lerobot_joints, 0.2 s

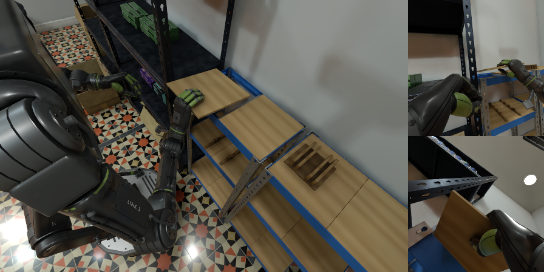R joints 10 27 -60 95 51 61 -59, 443 -45 354, 98 17 9, -14 27 95, 2, tips 16 37 123, 20 56 123, 4 52 124, -12 50 120, -27 53 108. L joints -47 43 -8 129 18 12 37, 283 153 286, 45 -67 -59, -79 1 -61, 0, tips 15 -42 123, 22 -51 125, 4 -49 125, -12 -51 122, -28 -53 110. Torso joints 466. Base. Camera 140 -452 828, 37 42 -83, 80 -60 5
{"right_j1.pos": 10.4, "right_j2.pos": 27.3, "right_j3.pos": -59.6, "right_j4.pos": 94.8, "right_j5.pos": 50.7, "right_j6.pos": 60.9, "right_j7.pos": -58.6, "right_grip.pos": 2, "right_thumb_x.pos": 15.6, "right_thumb_y.pos": 36.7, "right_thumb_z.pos": 123.1, "right_index_x.pos": 20.0, "right_index_y.pos": 56.5, "right_index_z.pos": 123.3, "right_middle_x.pos": 4.1, "right_middle_y.pos": 51.8, "right_middle_z.pos": 124.2, "right_ring_x.pos": -12.2, "right_ring_y.pos": 49.9, "right_ring_z.pos": 119.9, "right_little_x.pos": -26.9, "right_little_y.pos": 53.3, "right_little_z.pos": 108.2, "left_j1.pos": -47.0, "left_j2.pos": 43.3, "left_j3.pos": -7.8, "left_j4.pos": 129.0, "left_j5.pos": 17.8, "left_j6.pos": 11.6, "left_j7.pos": 36.7, "left_grip.pos": 0, "left_thumb_x.pos": 14.5, "left_thumb_y.pos": -41.9, "left_thumb_z.pos": 123.1, "left_index_x.pos": 21.7, "left_index_y.pos": -51.2, "left_index_z.pos": 125.4, "left_middle_x.pos": 4.3, "left_middle_y.pos": -49.5, "left_middle_z.pos": 125.1, "left_ring_x.pos": -12.3, "left_ring_y.pos": -50.9, "left_ring_z.pos": 121.7, "left_little_x.pos": -27.6, "left_little_y.pos": -52.8, "left_little_z.pos": 109.6, "t1.pos": 466.4, "forward.pos": 0.0, "left.pos": 0.0, "turn_left.pos": 0.0}

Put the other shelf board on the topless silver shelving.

{"right_j1.pos": 10.6, "right_j2.pos": 27.3, "right_j3.pos": -59.6, "right_j4.pos": 94.5, "right_j5.pos": 50.5, "right_j6.pos": 61.2, "right_j7.pos": -58.4, "right_grip.pos": 0, "right_thumb_x.pos": 15.5, "right_thumb_y.pos": 71.7, "right_thumb_z.pos": 104.1, "right_index_x.pos": 19.9, "right_index_y.pos": 39.3, "right_index_z.pos": 115.1, "right_middle_x.pos": 5.4, "right_middle_y.pos": 32.8, "right_middle_z.pos": 111.2, "right_ring_x.pos": -12.0, "right_ring_y.pos": 48.9, "right_ring_z.pos": 119.5, "right_little_x.pos": -27.5, "right_little_y.pos": 53.6, "right_little_z.pos": 108.5, "left_j1.pos": -47.0, "left_j2.pos": 43.3, "left_j3.pos": -7.8, "left_j4.pos": 129.0, "left_j5.pos": 17.8, "left_j6.pos": 11.6, "left_j7.pos": 36.7, "left_grip.pos": 0, "left_thumb_x.pos": 15.2, "left_thumb_y.pos": -44.1, "left_thumb_z.pos": 122.4, "left_index_x.pos": 20.7, "left_index_y.pos": -48.3, "left_index_z.pos": 124.6, "left_middle_x.pos": 4.4, "left_middle_y.pos": -48.8, "left_middle_z.pos": 124.8, "left_ring_x.pos": -12.3, "left_ring_y.pos": -51.4, "left_ring_z.pos": 121.7, "left_little_x.pos": -27.6, "left_little_y.pos": -52.8, "left_little_z.pos": 109.7, "t1.pos": 466.4, "forward.pos": 0.2, "left.pos": -0.1, "turn_left.pos": 0.0}
